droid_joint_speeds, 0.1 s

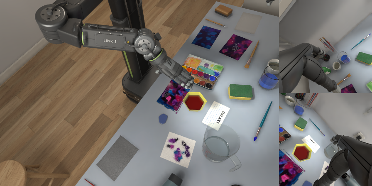R joints 20 94 -35 125 62 -44 37, 439 -364 976, 0 -1 -100, 99 14 0, 81, tips 12 -31 89, 18 110 90, 3 111 91, -11 111 88, -26 105 71. L joints 107 15 -94 90 71 -81 78, 564 -27 1134, 0 0 -100, -100 0 0, 81, tips 13 10 103, 18 -89 104, 3 -90 105, -11 -90 102, -24 -88 86. Torso joints 755. Camera 662 -738 1596, -41 34 -84, 80 58 -15

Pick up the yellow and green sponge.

[0.01, -0.02, 0.01, 0.00, 0.00, -0.03, 0.00, 0.00, 0.000, 0.000, 0.000, 0.000, 0.000, 0.000, 0.000, 0.000, 0.000, 0.000, 0.000, 0.000, 0.000, 0.000, 0.000, 0.00, 0.00, 0.00, -0.01, 0.00, 0.00, 0.00, 0.00, 0.000, 0.000, 0.000, 0.000, 0.000, 0.000, 0.000, 0.000, 0.000, 0.000, 0.000, 0.000, 0.000, 0.000, 0.000, 0.000]
